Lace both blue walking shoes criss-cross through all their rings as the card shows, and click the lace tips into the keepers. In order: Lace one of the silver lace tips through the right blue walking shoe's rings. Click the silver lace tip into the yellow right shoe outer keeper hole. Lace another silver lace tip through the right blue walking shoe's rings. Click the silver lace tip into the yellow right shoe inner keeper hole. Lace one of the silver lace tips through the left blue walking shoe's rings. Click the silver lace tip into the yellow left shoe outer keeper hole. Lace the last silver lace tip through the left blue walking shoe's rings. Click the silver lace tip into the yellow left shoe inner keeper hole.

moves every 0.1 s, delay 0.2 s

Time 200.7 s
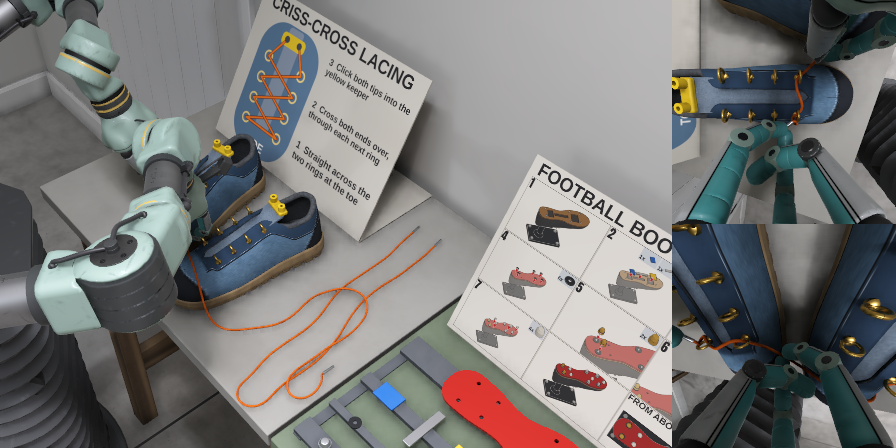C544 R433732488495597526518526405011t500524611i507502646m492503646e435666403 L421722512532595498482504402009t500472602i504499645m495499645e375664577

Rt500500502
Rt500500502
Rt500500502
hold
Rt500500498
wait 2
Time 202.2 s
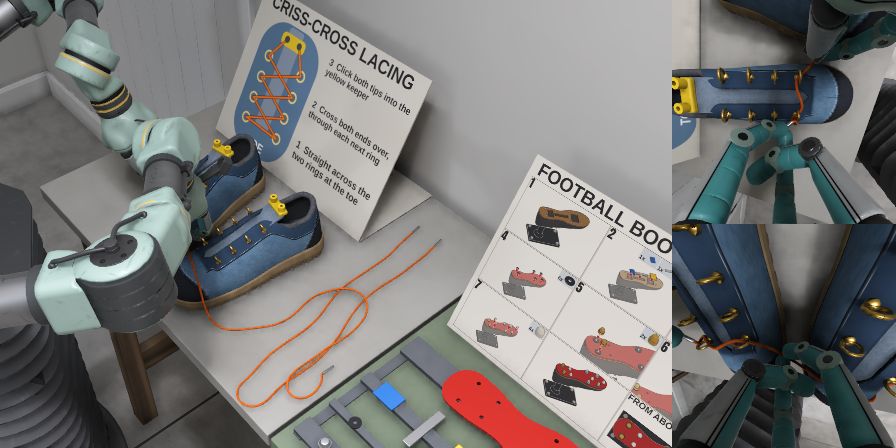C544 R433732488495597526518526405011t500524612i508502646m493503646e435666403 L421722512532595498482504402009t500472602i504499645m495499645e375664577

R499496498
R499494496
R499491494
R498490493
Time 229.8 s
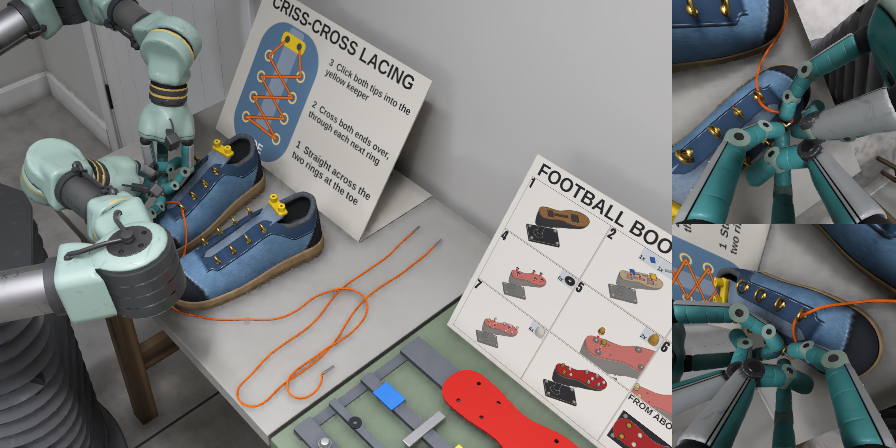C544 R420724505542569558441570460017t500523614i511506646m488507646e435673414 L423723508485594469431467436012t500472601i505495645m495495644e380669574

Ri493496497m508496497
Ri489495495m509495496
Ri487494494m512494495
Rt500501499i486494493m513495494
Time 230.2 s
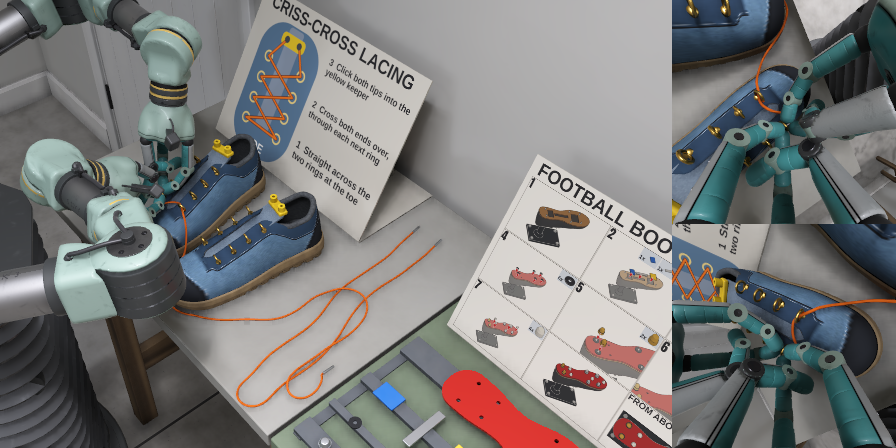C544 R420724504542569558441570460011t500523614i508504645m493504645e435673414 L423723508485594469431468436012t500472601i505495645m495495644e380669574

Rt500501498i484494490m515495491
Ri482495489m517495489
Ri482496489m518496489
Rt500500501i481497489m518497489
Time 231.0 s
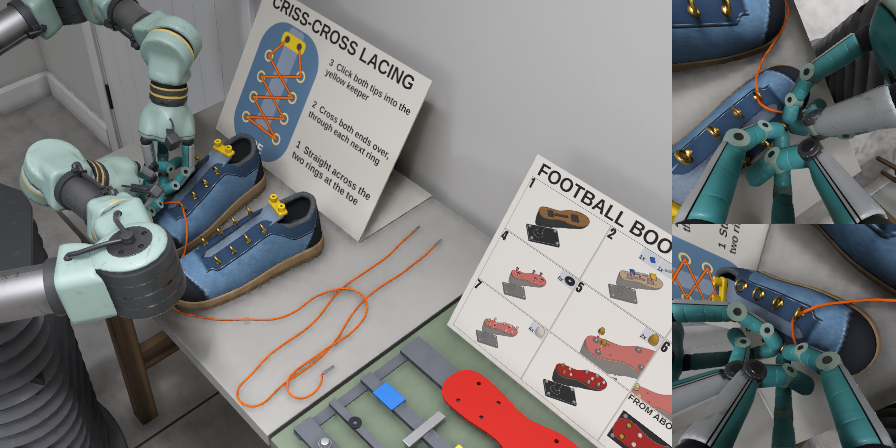C544 R420724504542569558441570460008t500524614i506502645m495502645e435673414 L423723508485594469431468436013t500472601i505495645m495494645e380669574

Ri481499489
hold
hold
hold
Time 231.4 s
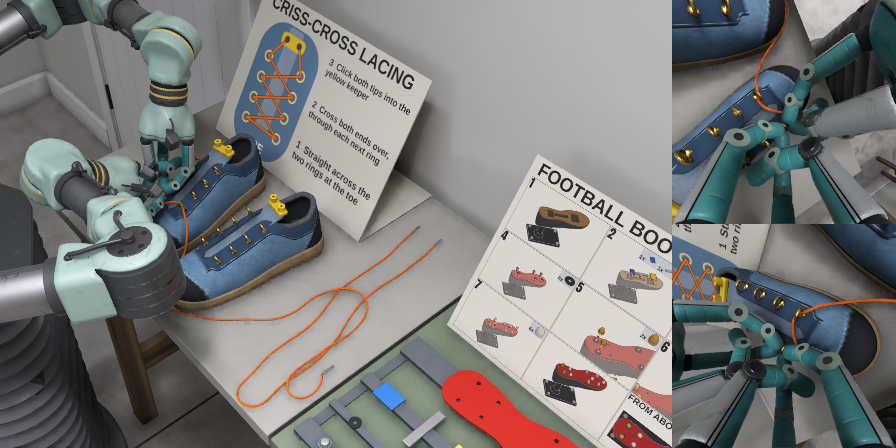C544 R420724504542569558441570460009t500524611i506504646m495503645e435673414 L423723508485594469431468436013t500472601i505495645m495494645e380669574

Rt500500501
Rt500500502
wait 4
Rt500500498i508504500m491505502
Rm492504500
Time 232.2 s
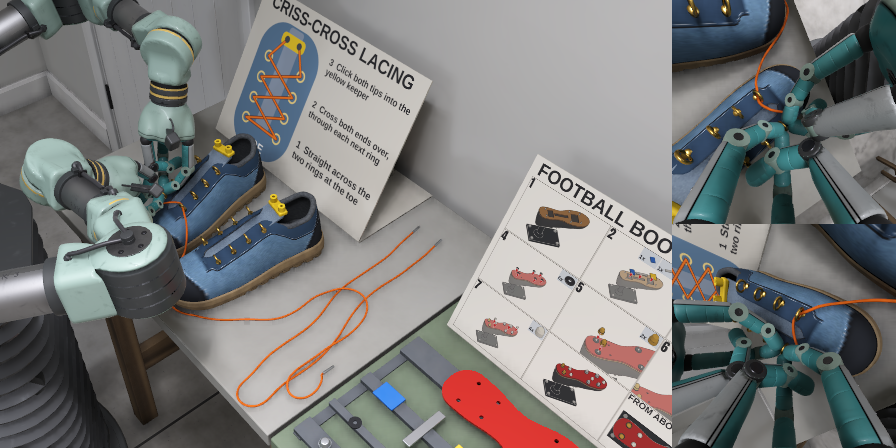C544 R420724504542569558441570460009t500524613i506504646m495503645e435673414 L423723508485594469431468436013t500472601i505495645m496494645e380669574

Ri507504500
Rm493503501
Rt500500501i500500501m498501502
Rt500500502m501500502
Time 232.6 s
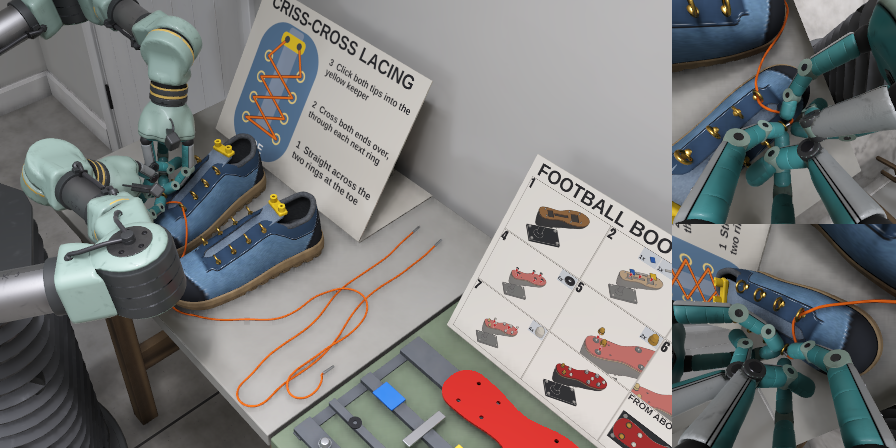C544 R421724504542569558441570460018t500524611i512507645m489507645e435673414 L423723508485594469431467436013t500472601i505495645m496495645e380669574

Rt500500502i499499501
Rt500500503m502499500
Rt500500502
hold
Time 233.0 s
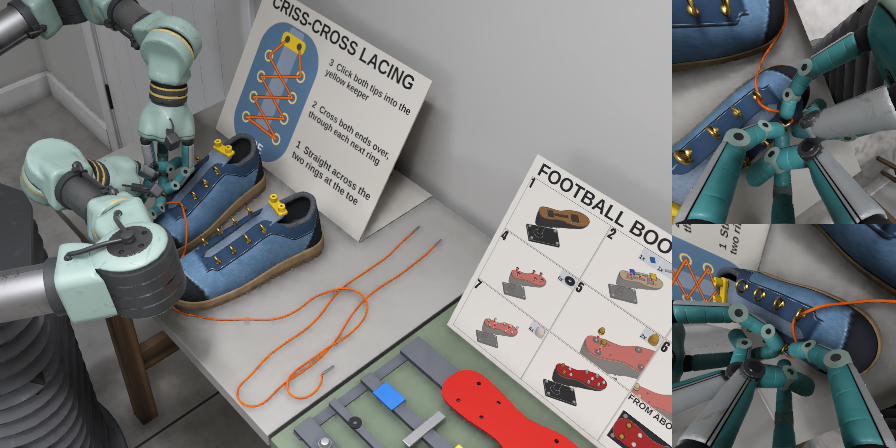C544 R420724504542569558441570460020t500524612i512507646m487508647e435673414 L423723508485594469431468436013t500472601i505495645m496494645e380669574

hold
hold
R499498500
hold
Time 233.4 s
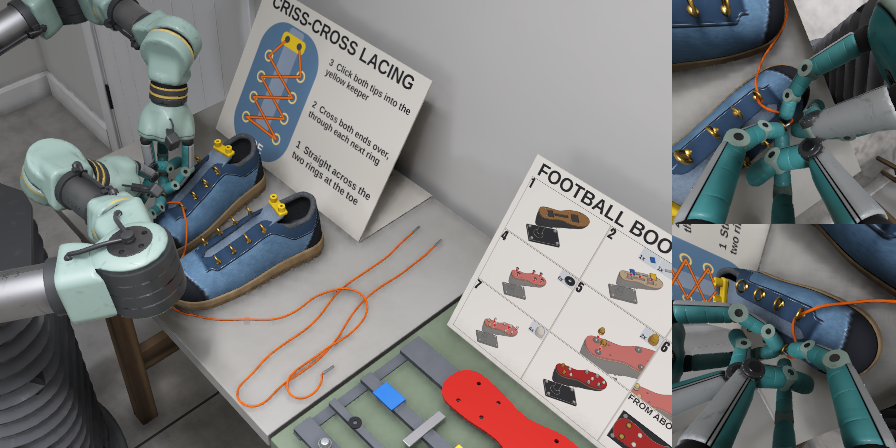C544 R420724504542569558441570460019t500524615i512507646m488507647e435673414 L423723508485594469431468436013t500472601i505495645m496494645e380669574

hold
hold
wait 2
Ri490494497m508495497
Rm510494496
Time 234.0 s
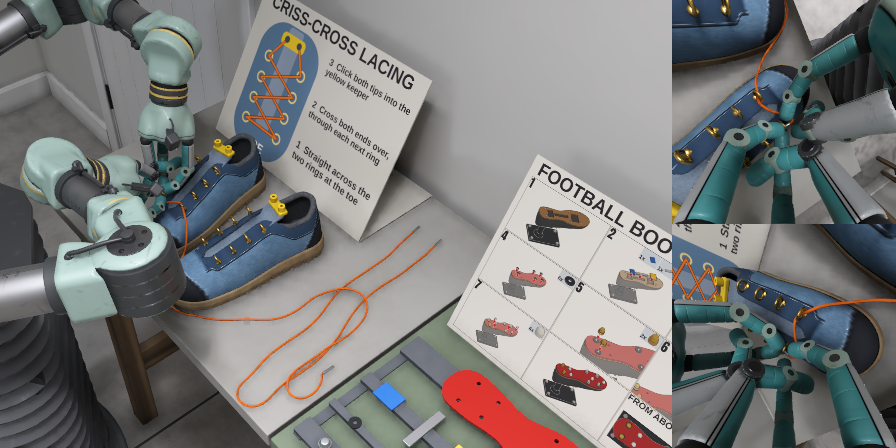C544 R420724505542569558441570460019t500524615i512507646m488507647e435673414 L423723508485594469431468436013t500472601i505495645m495494645e380669574

hold
Ri489494494m507496496
R500498500i485492490m510495494
Ri484492489m513495492
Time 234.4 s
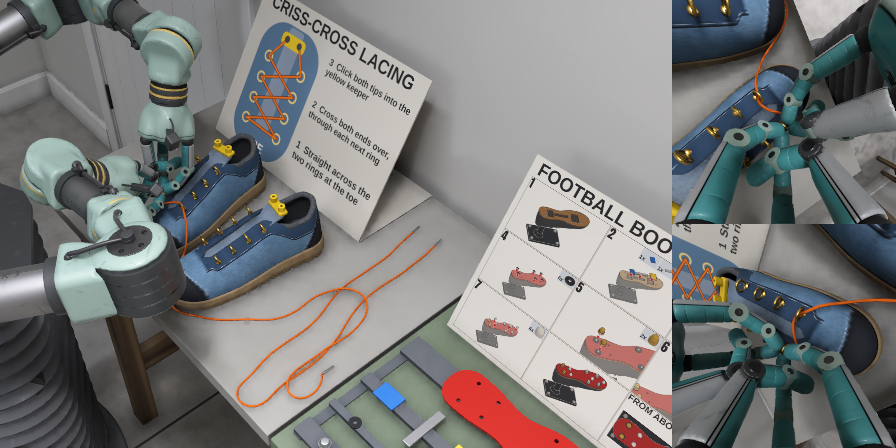C544 R420724505542569558441570460010t500524615i508504646m494503645e435673414 L423723508485594469431468436013t500472601i505495645m495494645e380669574

Rt500500497i484492489m515495491
Rt500500496i484493489m517496490
Rm517497489
Ri483494489m518498489
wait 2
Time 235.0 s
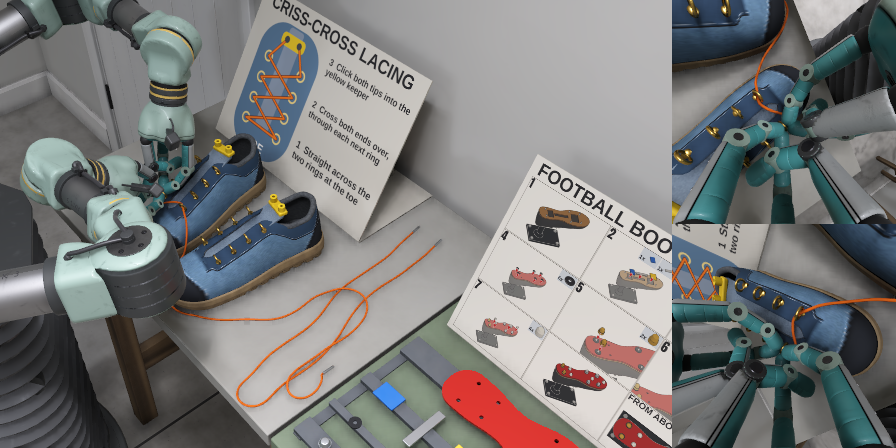C544 R420724504542569558441570459008t500524611i506502645m495501644e435673414 L423723508485594469431468436013t500472601i505495645m496494645e380669574

Rt500500501i500501500m498501501
Rt500500502i509505501m491505501
Rt500500503i508504500m492504500
Rt500500501i508503499m491505500
Rt500500498i504502501m497502502
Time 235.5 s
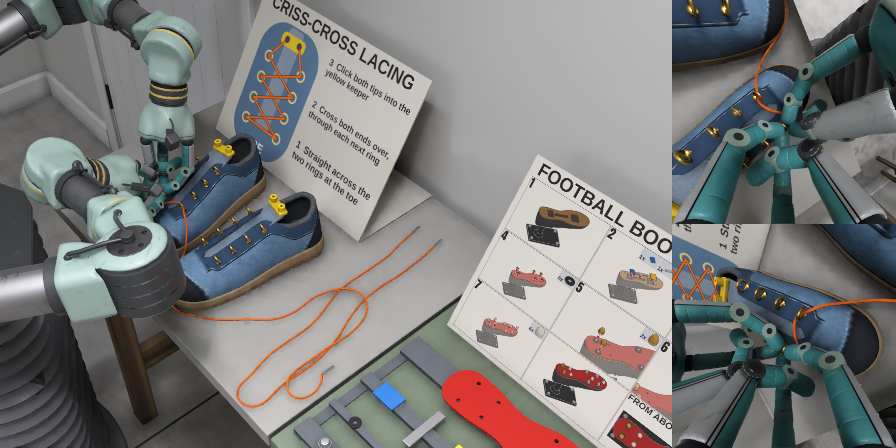C544 R420724505542569558441570460014t500524612i510505645m491504644e435673414 L423723508485594469431468436013t500472601i505495645m496494645e380669574

Rt500500497i500501501m500501502
Ri498500502m502500502
Ri497499501
hold
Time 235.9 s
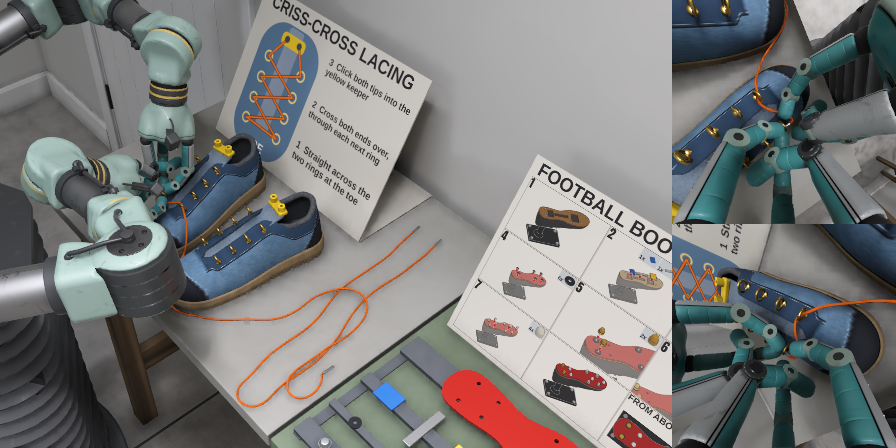C544 R421724505542569558441570460022t500524611i515507646m486507646e435673414 L423723508485594469431467436013t500472601i505495645m496494645e380669574

Rt500500501m501500500
Rt500500502
hold
Rt500500502
Rt500500502
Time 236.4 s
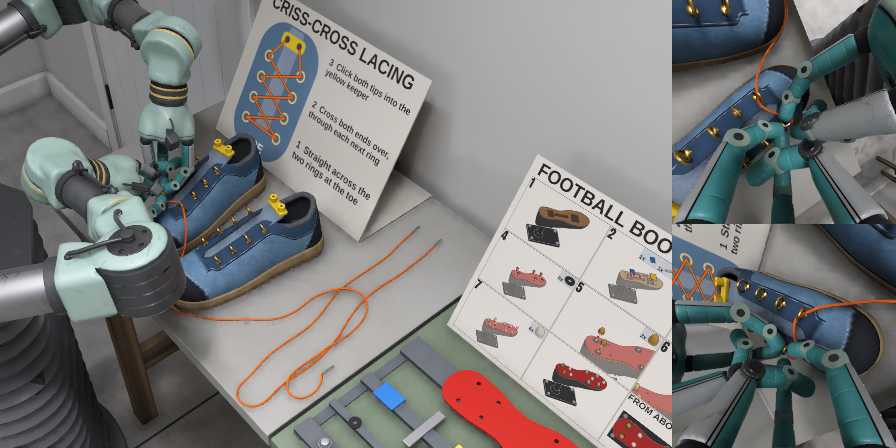C544 R421724505542569558441570460018t500524612i512506647m488507647e435673414 L423723508485594469431468436013t500472601i505495645m496494645e380669574

hold
hold
R499498498
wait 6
Ri490495496m508495497
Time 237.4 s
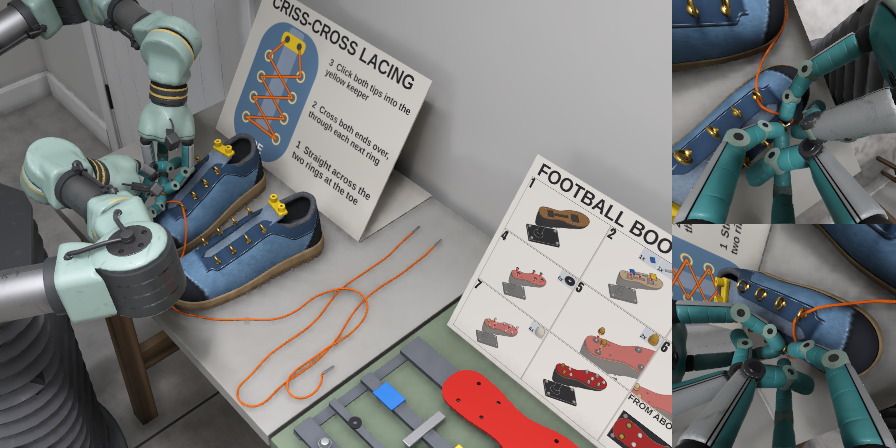C544 R420724505542569558441570460018t500524614i512506647m488507647e435673414 L423723508485594469431468436013t500472601i505495645m496494645e380669574

Rm510495496
hold
Ri490494495m506497497
Ri488492493m509496496
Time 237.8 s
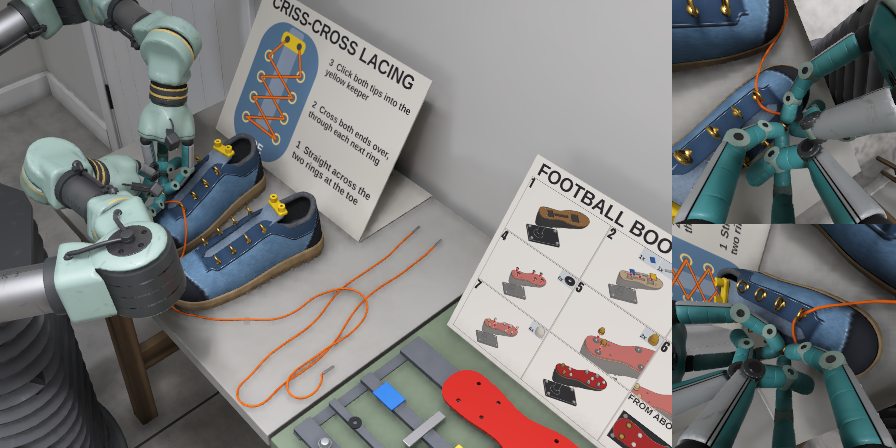C544 R421724505542569558441570460013t500524614i508505645m492505645e435673414 L423723508485594469431468436013t500472601i505495645m496494645e380669574

Ri487491492m512495494
Rt500500497i487490490m514494492
Ri486490489m516495490
Ri485491489m518496489
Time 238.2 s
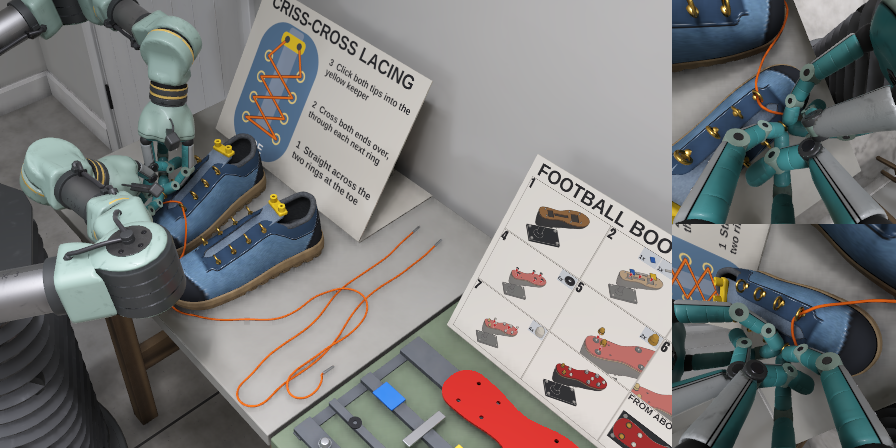C544 R420724504542569558441570459008t500524614i505503645m494502645e435673414 L423723508485594469431468436013t500472601i505495645m496494645e380669574

Ri484493489m518498489
Ri484494489m519500489
Ri483495489m520502489
hold
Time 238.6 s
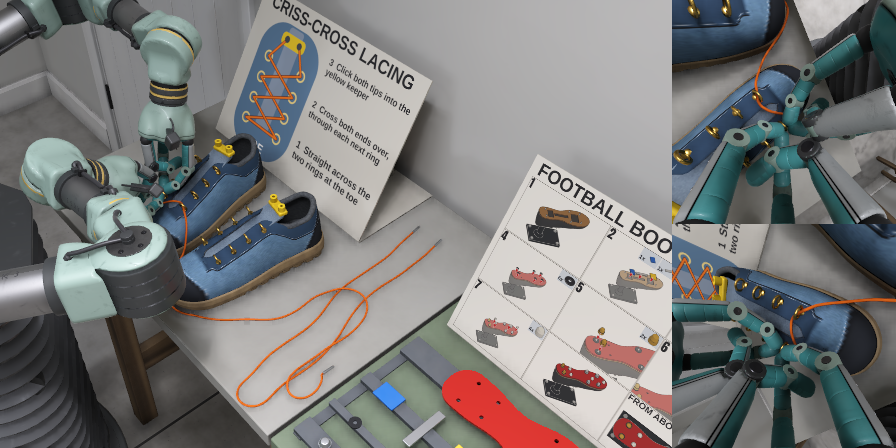C544 R420724504542570558441570459007t500524611i505501645m495500644e435673414 L423723508485594469431468436013t500472601i505495645m496494645e380669574

hold
Li508496499m491495501
Lm492496500
Lt500500501m492496500
Li507497501m493497501
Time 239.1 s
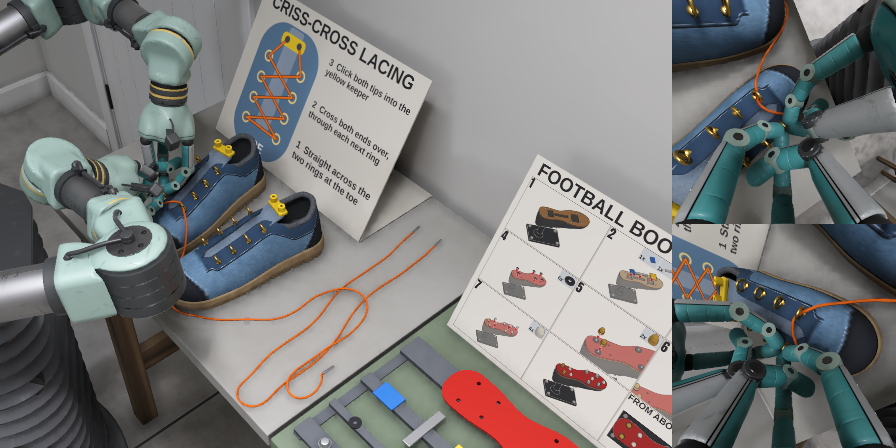C544 R420724504542569558441570460008t500524611i506503645m495502645e435673414 L423723508485594469431467436014t500472601i506494644m495493644e380669574

Lt500500501i501500502m498501502
Li499502502m500503502
Lt500500498i497503502
hold
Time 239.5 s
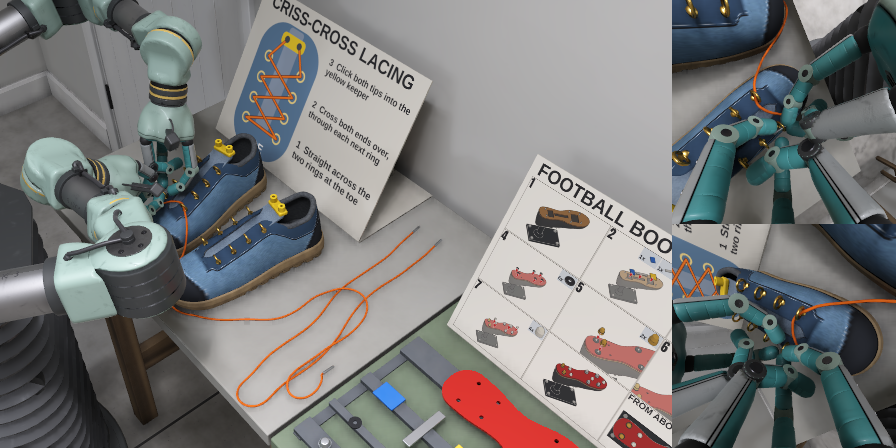C544 R420724505542569558441570460008t500524611i506503645m495502645e435673414 L423723508485594469431467436026t500472602i514490644m486490645e380669574

Lm501501500
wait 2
L498496499t500500501
L498492499
R499498498 L497487500499500499500t500500502
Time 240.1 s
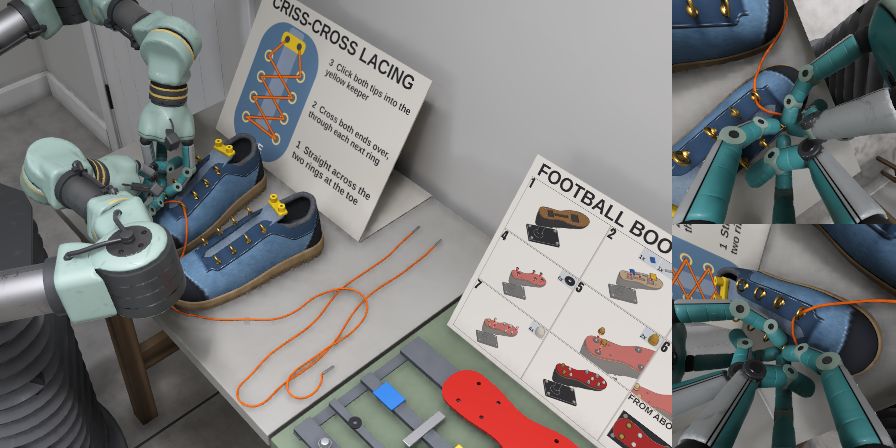C544 R420724505542569558441570460008t500524611i506503645m495502645e435673414 L423723508485594469431467436021t500472600i511493646m488493646e380669574

R498498497 L497483502497499497500
R497498495 L499480506494498495500
R495498494 L502480509492498494500t500500498
R493499493 L507484514491498493500
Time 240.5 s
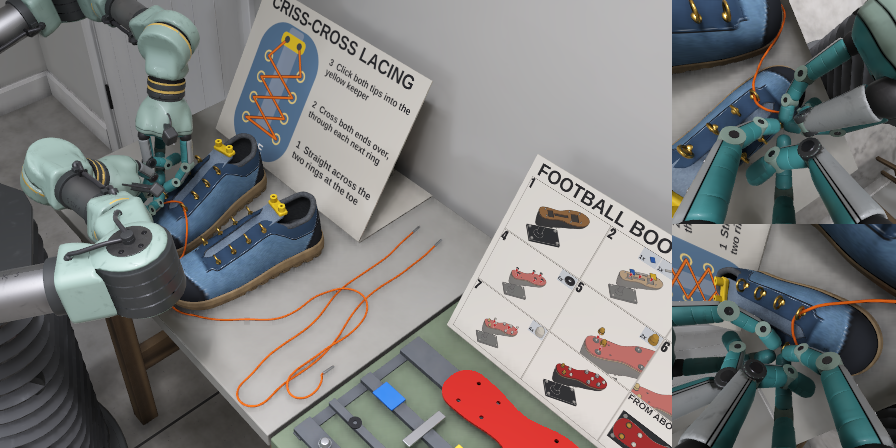C544 R420724504542569558441570460008t500524611i506503645m495502645e435673414 L422721508485594468430467436021t500472602i511493646m488493646e379668575

R493499493 L512490518491498493500
R493498492499498499500 L515494519492498494500
R495497492498495499500 L514497518493498495500
R497494491495490497500 L510498512495499496500t500500501
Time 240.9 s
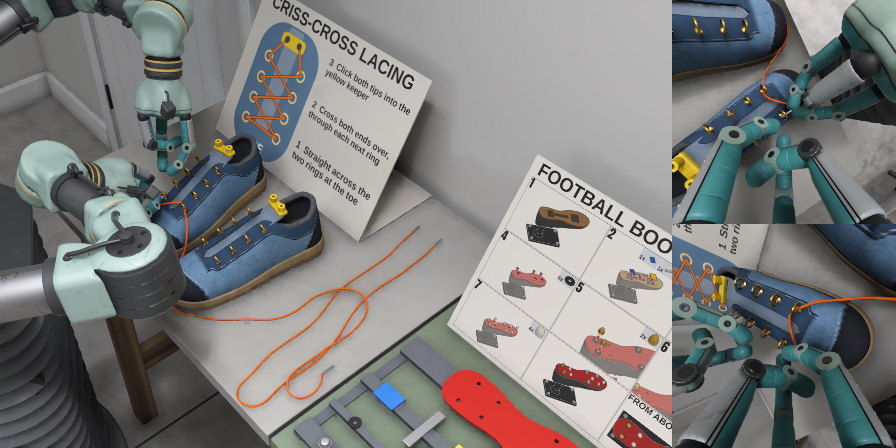C544 R419724503543569558441570460008t500524611i506503645m496502645e435673413 L424715512494591459429467437021t500472600i511493646m488493646e373669580

R499492491492486496500 L505498506t500500502
R500491492491486495500
R500493493492488496500
R500495496495492497500
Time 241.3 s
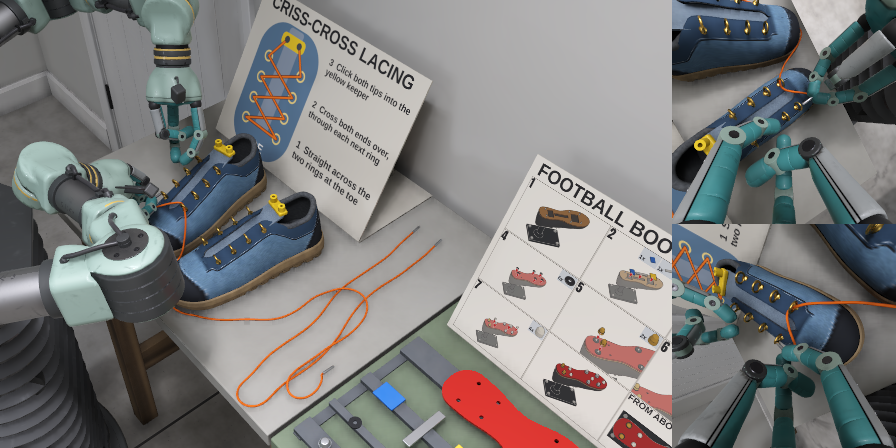C544 R418723500539571559447570451007t500524611i506502645m496502645e435670410 L429714517499588452429466439021t500472601i511493646m488493646e371671582

Lt500500498
hold
hold
hold
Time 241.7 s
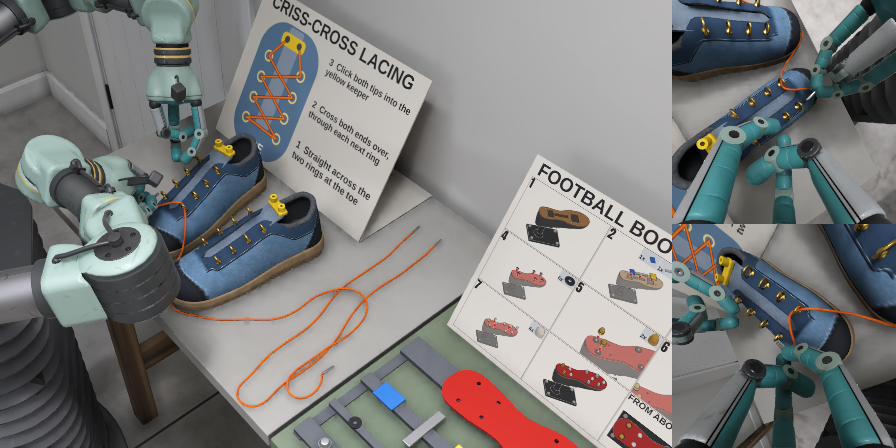C544 R418721499535574558456568441007t500524611i506502645m496502645e435667407 L429714517499588452429466439021t500472602i511493646m488493646e370671582

hold
R503497501499498500500 Lt500500501
R507494505498497500500 Lt500500502
R511492510497495500500 Lt500500502
R511492514497495500500e499494503
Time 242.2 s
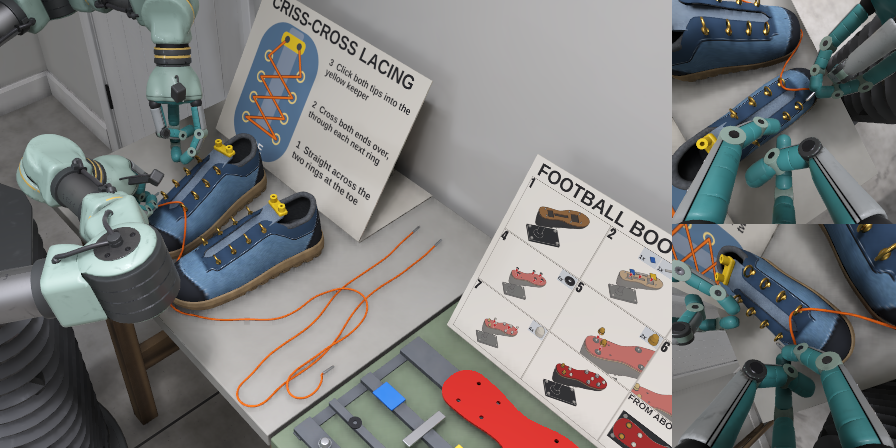C544 R418721499535574558456567440007t500524611i506502645m496502645e435667407 L429714517499588452429466439021t500472600i511493646m488493646e370671582

R509495514
R505498511499498500500 Lt500500498
R502499506
hold
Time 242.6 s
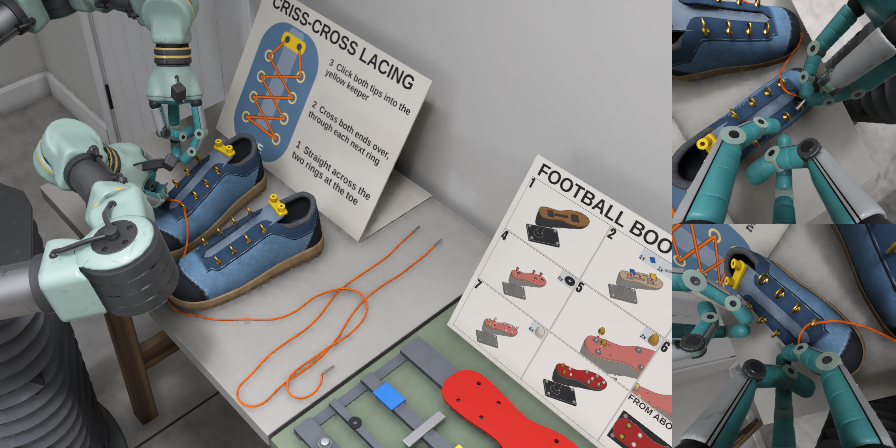C544 R422719504532576557460565436007t500524611i506502645m496502645e435665408 L429714517499588452429466439021t500472602i511493646m488493646e370671582

R499499500500500500500
R499499499
Lt500500501
hold
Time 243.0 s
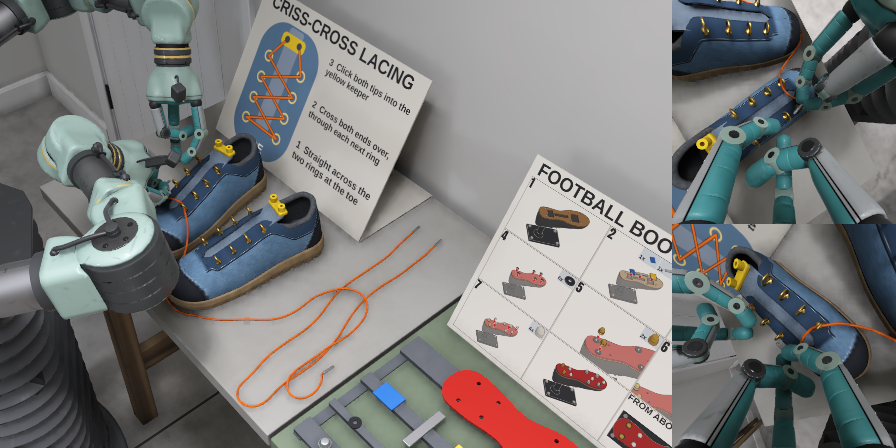C544 R422719505531576557460565435007t500524611i506502645m496502645e435665409 L429714517499588452429466439021t500472600i511493646m488493646e370671582

R499499499498500499500 L500499499499500501500t500500502
R499499500495500497500 L501500499497501504500
R499499501491500495500 L502502500495503507500
R499500502487501493500 L503503500493504509500t500500498
R500500503485501493500 L503503501493504509500
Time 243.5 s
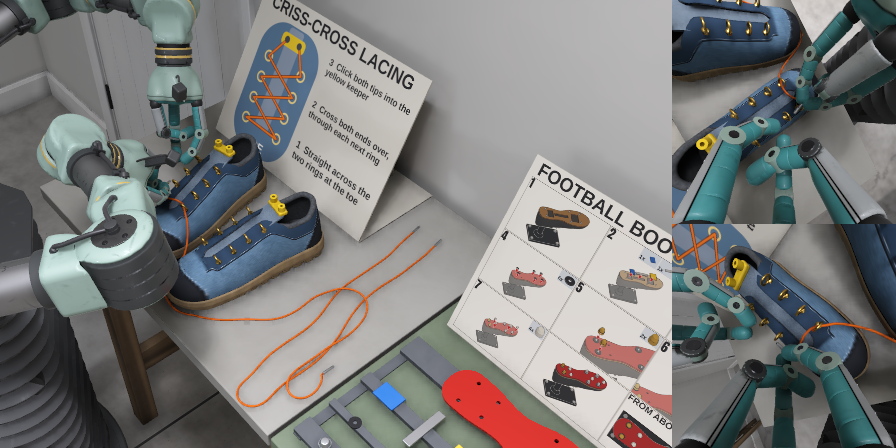C544 R422719505532577555460564434007t500524611i506502645m496502645e434664411 L429714517498587451429464439021t500472602i511493646m488493646e371672582

R500501503485501493500
R501501502488501494500 L501500499498501503500
R501501501
R501501500 L499499498t500500501
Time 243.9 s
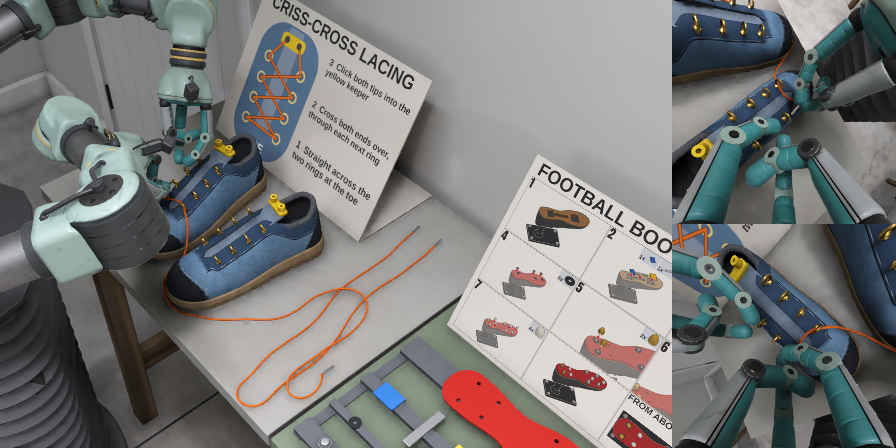C544 R423720506538582542464555425007t500524611i506502645m496502645e431656420 L430715517487583445431453445021t500472600i511493646m488493646e374673580

hold
Lt500500502
L499499499500500500500
hold
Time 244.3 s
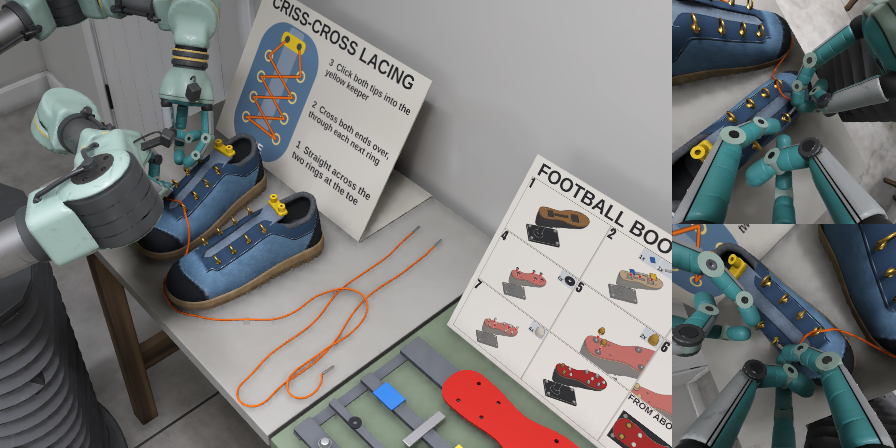C544 R423721506541583537466552422007t500524611i506502645m496502645e429654424 L430715517486582445431452446021t500472601i511493646m488493646e375674580

Lt500500498
hold
R499499500
R500499501500499501500
R501499503500500500500
